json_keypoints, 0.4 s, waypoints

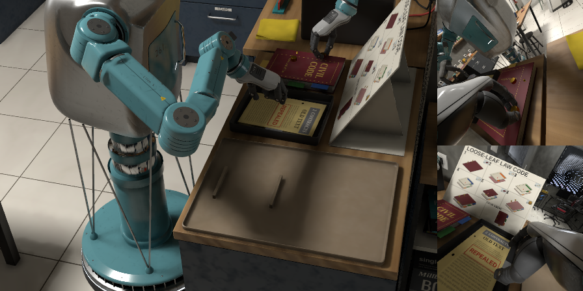R 436 -21 103, 2 33 -94, 100 -6 0, 37, tips 15 11 124, 15 82 126, 6 43 74. L 516 325 47, 0 -1 -100, 70 71 0, 10, tips 16 -35 124, 24 -60 125, 7 -60 125. Base. Camera 806 -1446 1143, -27 73 -63, 95 30 -5
{"right": {"points": [433.3, -59.9, 216.4, 407.8, -19.1, 102.9, 464.4, -22.4, 103.2], "thumb": [15.4, 11.1, 124.4], "index": [15.4, 82.1, 125.7], "middle": [6.4, 43.5, 74.1]}, "left": {"points": [516.1, 326.2, 166.9, 526.9, 336.1, 46.9, 505.8, 314.5, 47.0], "thumb": [16.4, -34.7, 123.7], "index": [23.5, -60.1, 124.9], "middle": [6.6, -59.6, 124.6]}, "base": [0.0, 0.0, 0.000]}

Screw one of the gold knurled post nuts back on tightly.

{"right": {"points": [433.4, -60.3, 216.4, 407.9, -19.3, 103.0, 464.3, -22.6, 103.2], "thumb": [15.9, 11.0, 124.4], "index": [15.5, 82.6, 125.9], "middle": [6.3, 43.6, 73.8]}, "left": {"points": [517.0, 322.6, 168.2, 526.9, 322.2, 48.2, 507.0, 324.4, 48.3], "thumb": [16.6, -46.5, 119.9], "index": [22.5, -54.5, 123.1], "middle": [6.5, -55.4, 122.9]}, "base": [-0.1, 0.0, 0.000]}
